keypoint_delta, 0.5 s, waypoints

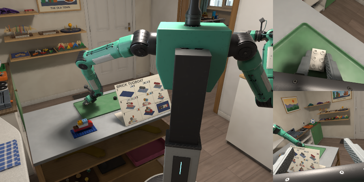R 616 304 1350, -86 7 50, 50 2 86, 110. L -434 880 1512, -64 69 34, 46 -1 89, 31. Base. Camera 1700, -1 46 89, 100 1 0

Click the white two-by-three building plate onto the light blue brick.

R500500500499500500499499500 L491470486484500471512500525 B500500500
